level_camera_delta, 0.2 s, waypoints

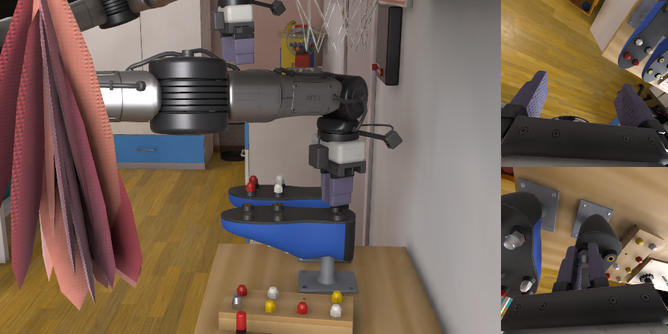R 146 346 1055, 0 100 0, 41 0 -91, 14. L -27 138 1351, 5 100 -3, 27 -4 -96, 94. Camera 500, 0 27 96, 100 1 0

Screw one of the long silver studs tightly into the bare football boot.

R500501500500525500486 L500500500
